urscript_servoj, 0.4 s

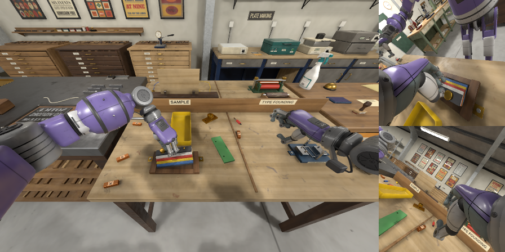R joints -17 77 26 121 72 -10 3, 485 -308 1053, 56 26 -79, 72 33 62, 28, tips 16 17 107, 16 76 108, 6 43 74, -10 40 66. L joints 92 34 -77 80 112 -85 -86, 465 90 951, 0 -1 -100, 61 80 -1, 13, tips 10 -40 119, 24 -70 125, 7 -67 124, -10 -40 66. Torso joints 470. Base. Head 0 42. Camera 150 -2 1365, 74 0 -67, 0 -100 0
servoj([-0.2894, 1.3475, 0.4540, 2.1155, 1.2499, -0.1714, 0.0597]) # right
rq_move(181) # right
set_thumb([0.016, 0.017, 0.107]) # right
set_index([0.016, 0.076, 0.108]) # right
set_middle([0.006, 0.043, 0.074]) # right
set_ring([-0.010, 0.040, 0.066]) # right
servoj([1.6115, 0.5993, -1.3384, 1.3903, 1.9469, -1.4921, -1.4932]) # left
rq_move(220) # left
set_thumb([0.010, -0.040, 0.119]) # left
set_index([0.024, -0.070, 0.125]) # left
set_middle([0.007, -0.067, 0.124]) # left
set_ring([-0.010, -0.040, 0.066]) # left
set_torso([0.470])
set_base([0.000, 0.000, 0.0000])
set_head([-0.0015, 0.7316])

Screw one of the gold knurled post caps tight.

servoj([-0.2658, 1.3459, 0.4359, 2.1180, 1.2257, -0.1798, 0.0823]) # right
rq_move(180) # right
set_index([0.016, 0.077, 0.108]) # right
set_ring([-0.010, 0.040, 0.065]) # right
servoj([1.6183, 0.6090, -1.3324, 1.3906, 1.9470, -1.5073, -1.4872]) # left
rq_move(106) # left
set_thumb([0.023, 0.001, 0.125]) # left
set_middle([0.006, -0.073, 0.126]) # left
